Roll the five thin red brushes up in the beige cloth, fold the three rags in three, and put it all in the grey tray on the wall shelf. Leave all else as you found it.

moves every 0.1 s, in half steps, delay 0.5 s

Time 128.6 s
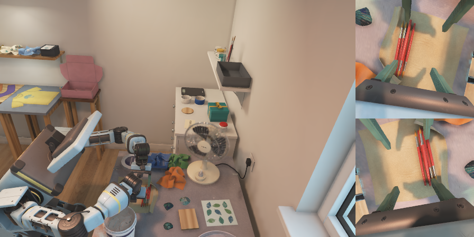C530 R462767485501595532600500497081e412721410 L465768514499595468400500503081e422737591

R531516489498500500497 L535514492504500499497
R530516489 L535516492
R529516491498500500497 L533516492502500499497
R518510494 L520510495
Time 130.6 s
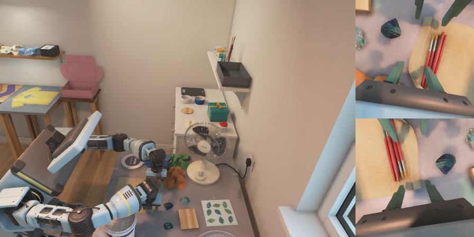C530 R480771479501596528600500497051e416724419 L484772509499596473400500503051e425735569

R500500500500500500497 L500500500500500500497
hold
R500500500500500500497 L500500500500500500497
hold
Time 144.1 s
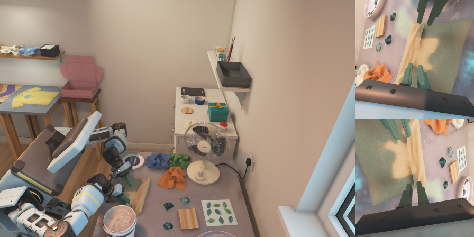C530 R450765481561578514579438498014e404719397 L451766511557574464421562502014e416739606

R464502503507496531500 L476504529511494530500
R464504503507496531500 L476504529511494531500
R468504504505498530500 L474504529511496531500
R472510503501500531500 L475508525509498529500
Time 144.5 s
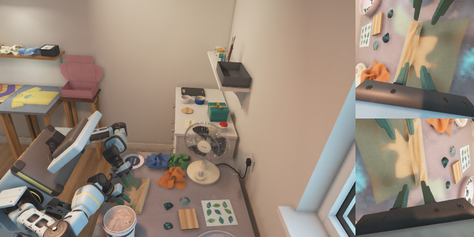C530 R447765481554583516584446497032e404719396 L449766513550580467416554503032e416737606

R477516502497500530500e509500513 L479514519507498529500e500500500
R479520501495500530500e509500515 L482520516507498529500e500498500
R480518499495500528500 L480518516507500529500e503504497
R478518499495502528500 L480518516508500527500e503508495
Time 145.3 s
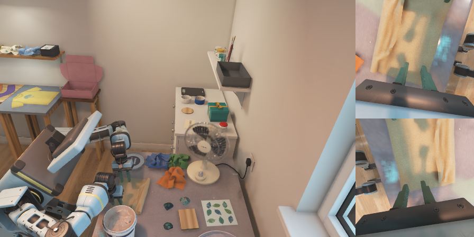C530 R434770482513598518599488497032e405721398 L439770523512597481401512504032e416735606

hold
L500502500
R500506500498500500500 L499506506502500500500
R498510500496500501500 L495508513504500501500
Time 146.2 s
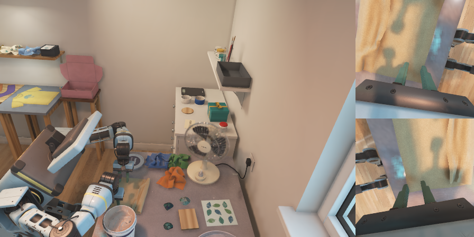C530 R432772482501599515600500497032e408722401 L436773526499599485400500503032e415737606

R500508500 L500508500
hold
hold
R500502500500500500497 L500504500500500500497
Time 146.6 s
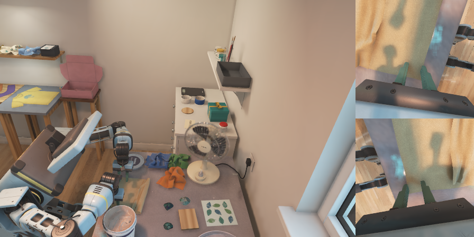C530 R431775482500599512600500497032e408723401 L435775529500599487400500503032e415738608

hold
L500504500500500500497
R502502500500500500497
L500504500500500500497
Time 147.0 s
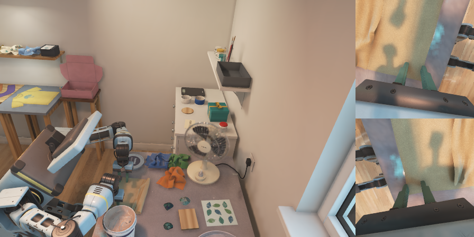C530 R431776482500599512600500497032e408723401 L435776529500599488400500503032e415738608

R500502500500500500497
L500504500500500500497
R500502500500500500497
L502504500500500500497
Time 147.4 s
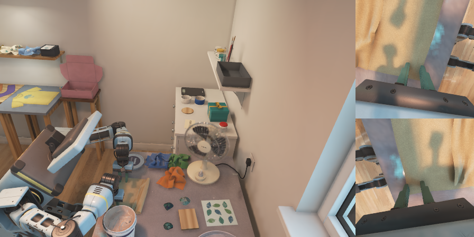C530 R431776482500599512600500497026e408723401 L435776529500599488400500503026e415738608

R500502500500500500497
L500504500500500500497
R500502500500500500497
L500504500500500500497
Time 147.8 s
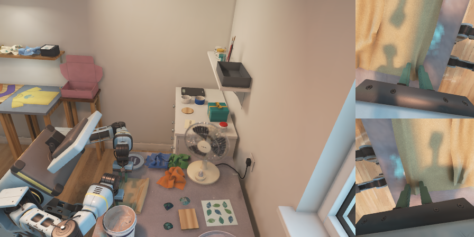C530 R431776482501599512600500497020e408723401 L435776529500599488400500503020e415738608

R502502500500500500497
L502504500500500500497
R500502500500500500497
L500504500500500500497
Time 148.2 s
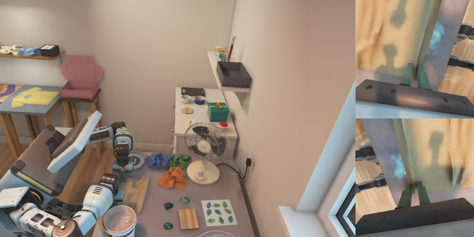C530 R431776482501599512600500497014e408723401 L435776529500599488400500503014e415738608

R500502500500500500497
hold
hold
hold
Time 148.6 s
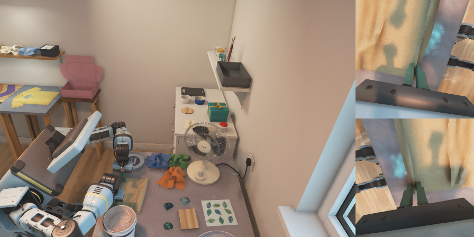C530 R431776482501599512600500497007e408723402 L435776529500599488400500503007e415738608

hold
R502498499 L502498500500500500497
R502492499 L502492500
R502488499 L502488500
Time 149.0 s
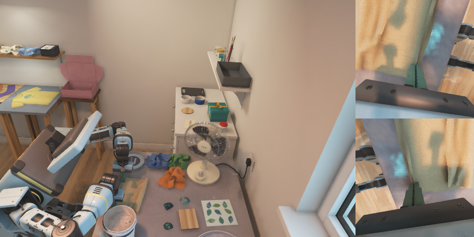C530 R431776482501599512600500497002e408723402 L435776529500599488400500503002e415738608

R502488500 L502488500500500500505
R502488500 L504488501
R502488500 L504486501
R506482499 L506480499
R511476499 L511472499
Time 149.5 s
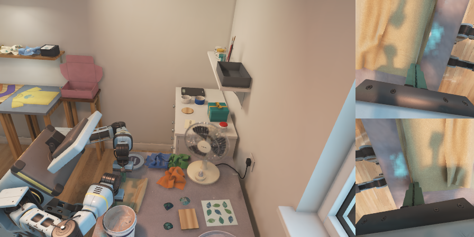C530 R432775482501599512600500497002e408723402 L435775529500599488400500503002e415737608

R513472499 L513470499
R513472499 L513470499
R513472499 L515470499
R513472499 L515470499
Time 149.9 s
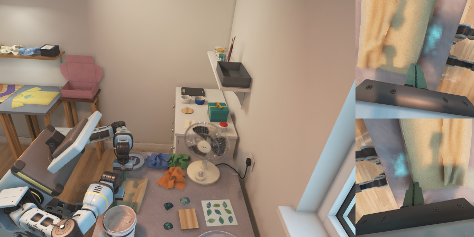C530 R432772482500599512600500497002e408721402 L436772529500599488400500503002e415736607

R516474500e500486508 L518470500
R523476499e500486508 L523472499
R525476498e501488511 L525474500
R525478498e501488511 L527476500
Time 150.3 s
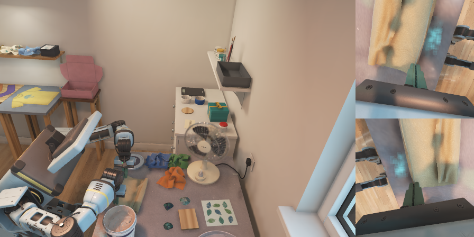C530 R435766482501599512600500497002e408719403 L438766529500599488400500503002e416733605

R525476500e501488511 L527474498
R525476498 L527474498
R527482498500500502500 L529482499500500502500e501474486
R529486499 L533484500e499464485
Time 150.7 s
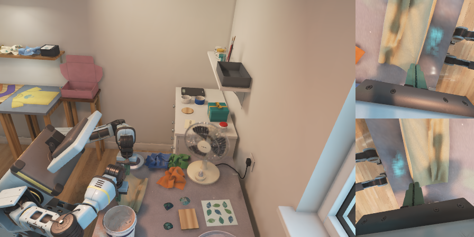C530 R439760482501599512600500497002e408716405 L443760529500599488400500503002e417730603

R529488499500500502500 L533486500501500502500
R531488499500500502500 L533486500
R532488497499500504500 L533486500500500502500
R532488497 L533486500500500502500
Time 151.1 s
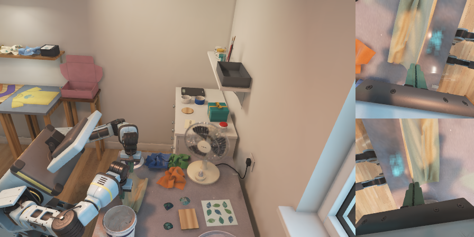C530 R444755481500599512600500497002e409714408 L448754529500599488400500503002e417725600

R531494499500500502500 L535492498501500504500
R533500498500500502500 L535500498
R533504498501500502500 L537504499501498502500
R533504498501500502500 L537504501500498502500
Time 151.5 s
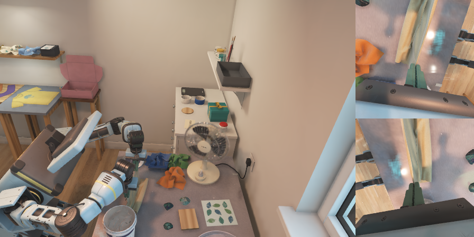C530 R451753481498599512600502497002e411714412 L456751528498599488400498504002e418722595

R533502498499500504500 L535504498500500502500
R532504497 L535504498501500502500
R529510499500500502500 L533510500501500502500
R530516497500500502500 L531514499500500502500
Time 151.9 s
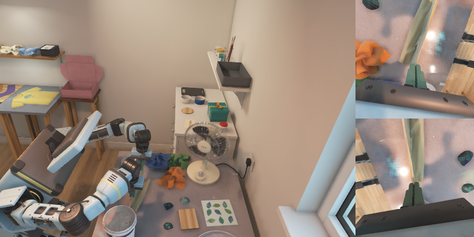C530 R458751481496599512600505497002e413715416 L463750528495599488400495503002e420721589

R529518499500500502500 L531520499500500502500
R527518498499500504500 L531520499501500502500
R525518498 L531518499501500502500
R526518496500500502500 L529518501501500502500
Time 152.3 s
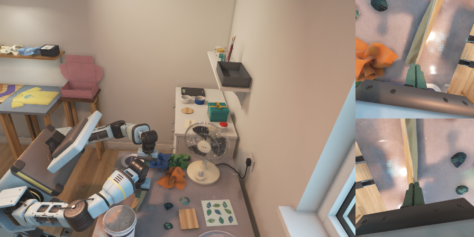C530 R464752481493599513600507497002e415716422 L471751528492599488400493503002e421721583

R521520497500500502500 L522522501501500502500
R515524499 L516526500501500502500
R511526499499500504500 L514528501500500502500
R511526499 L512528501500500502500
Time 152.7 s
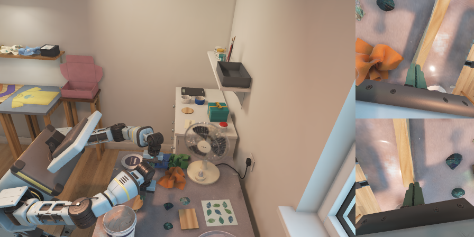C530 R470756481491599513599510497002e417719428 L477755528490599488400491503002e423723575

R513526499500500502500 L512526501501500502500
R511526499500500502500 L513526499501500502500
R507522498 L508526500
R502520499 L504524501
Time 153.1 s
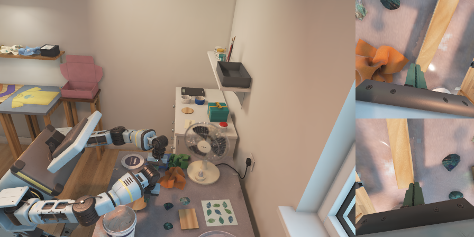C530 R474760481489599513599511497002e418722431 L482760528488599488401488503002e423725570

R500522500 L503522503
R500522498 L502522500
R500520498 L502524500
R500518498 L502520500
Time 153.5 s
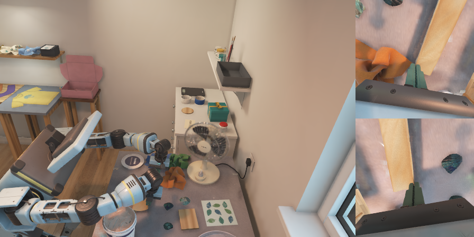C530 R477766480487598513599514497002e419725434 L484766527486598488401486503002e424727565

R500512498 L500512500
hold
L500500502
R498500500
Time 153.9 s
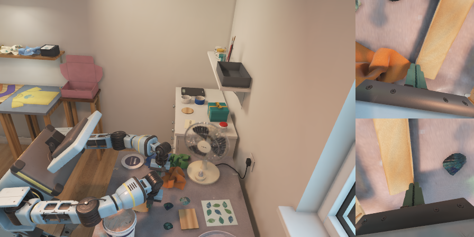C530 R477770480487598513599514497002e419727433 L485771527486598488401487503002e424730567

hold
hold
R500500498500500502514 L500500500500500502514
hold
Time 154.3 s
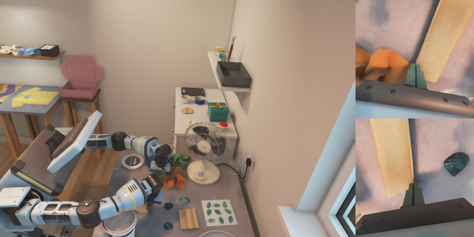C530 R477772480487598513599513497002e419728433 L485773527486598488401487503002e424731567

L500500500500500500500
R500500502
hold
hold
hold
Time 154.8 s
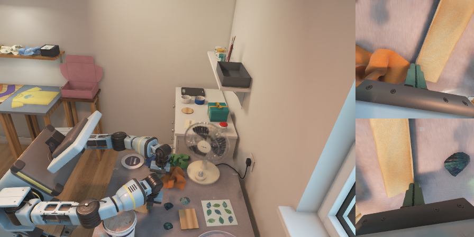C530 R477772480486598513599514497014e420728433 L485773528486598488401486503009e424731566

hold
R502484500501500496500 L502486499499500498500
R506470499501502494500 L506472499497500495500
R506462499502502492500 L506464499498500493500
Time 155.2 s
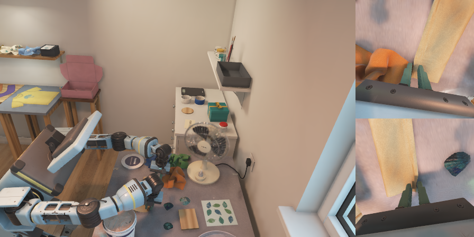C530 R477772480486598513599514497016e420728433 L485773528486598488401486503016e424731567

R504466501502500492500 L504466499498500491500
R492476506507500489500 L491476494495500488500
R478486513510500486500 L478486490489500485500
R469488517511500482500e483488434 L466488487487500485500
R464486520513498481500e481488436 L461486484485500484500
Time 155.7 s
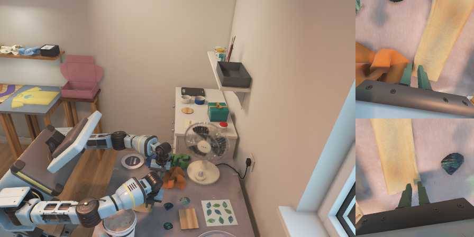C530 R478767480490599513599511496016e419725432 L486768527489599487401489503016e424728567

R462484521515498481500 L459486482484500482500
R462486521515500481500 L459488482484500480500
R469488517510500484500 L469488484489502485500
R484494508 L483494492493502494500
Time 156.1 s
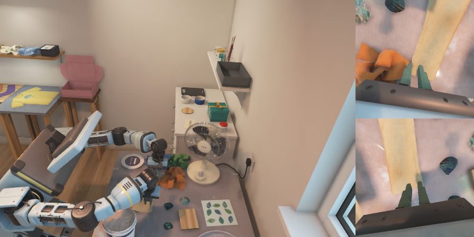C530 R474763483500598519600500497016e417723422 L482764526499598481400500503016e423728581

hold
hold
hold
R492510515504508507538 L486510499498508508538
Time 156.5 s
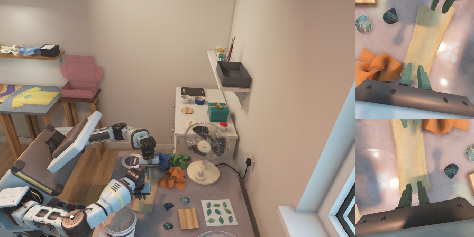C530 R467761487514595528599487497016e413722411 L474761522512595471401514503016e420730594

R485522529509518515500 L476522498496518516500
R481528536512520517500 L471530499495522519500
R479528534510518517500 L472528497493520519500
R487526519506512510500 L480526497497512514500
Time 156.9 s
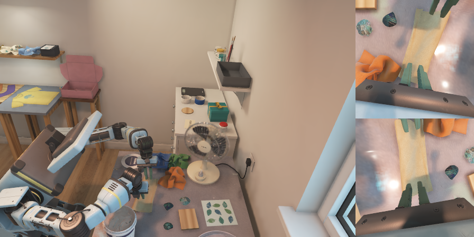C530 R466760487514595528599486497016e412722411 L473761522512595470401514503016e420731595

R496528507 L494526501e500508502
R500528500 L500528500500502500500
R500526500 L500526500
R500520500 L500522500
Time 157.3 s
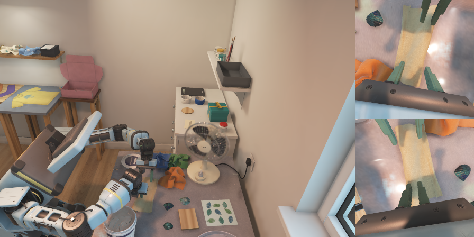C530 R462765494507594534599498483029e414725413 L468766521496594466401502516054e420735595

R500516500 L500514500
R500514500 L500512500
R500512500 L500512500
R500508498 L500510500
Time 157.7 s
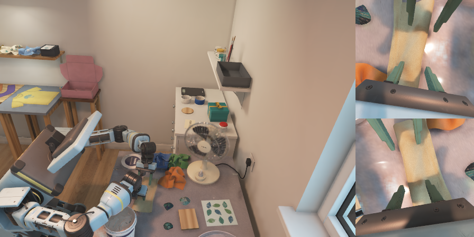C530 R462771495507594534598500481054e415728412 L467772521493594466402500519054e420738595

hold
hold
hold
hold
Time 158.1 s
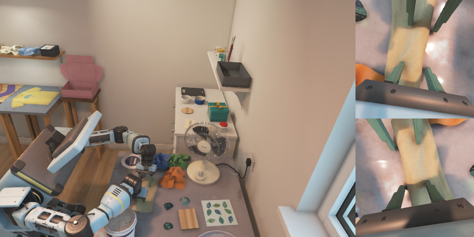C530 R462774495507594534598500481054e415730412 L467775521493594466402500519054e420739596

R500500500500500500497 L500500500500500500497
R500500500500500500496 L500500500500500500496
R500500500500500500497 L500500500500500500497
hold
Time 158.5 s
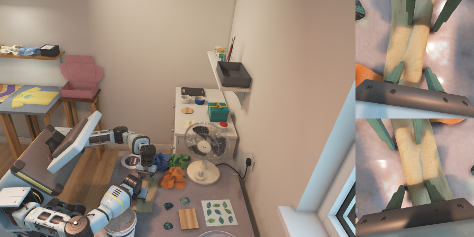C530 R462775494507594534598500481054e415730412 L467776521494594466402500519054e420739596

R500500500500500500497 L500500500500500500497
hold
R500500500500500500497 L500500500500500500497
hold
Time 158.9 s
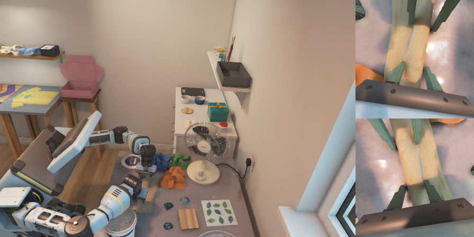C530 R462775494507594534598500481048e415730412 L467776521494594466402500519048e420739596

R500500500500500502497 L500500500500500500497
hold
R500500502500500500497 L500500500500500500497
hold
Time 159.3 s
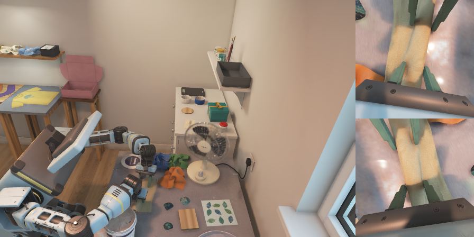C530 R462775494507594534598500481042e415730412 L467776521494594466402500519042e420739596

R500500500500500500497 L500500500500500500497
hold
R500500500500500500497 L500500500500500500497
hold
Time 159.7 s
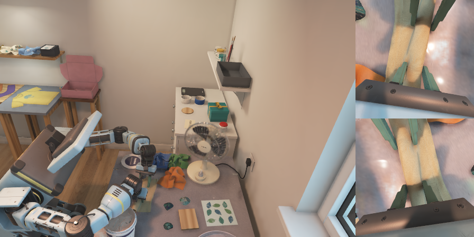C530 R462775495506594534598500481036e415730412 L467776521494594466402500519036e420739596

R500500500500500500497 L500500500500500500497
hold
R500500500500500500497 L500500500500500500497
hold
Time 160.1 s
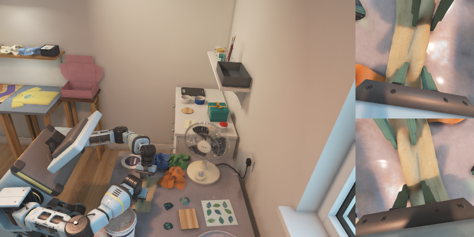C530 R462775495506594534598500481030e415730412 L467775521494594466402500519030e420739596

L500502500
hold
hold
hold
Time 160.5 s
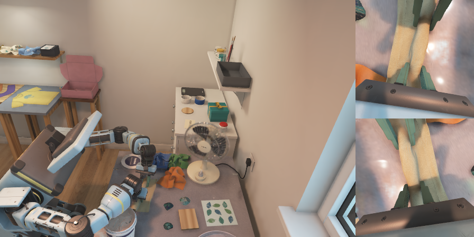C530 R462775495506594534598500481026e415730412 L467775521494594466402501519026e420739596

hold
hold
hold
hold
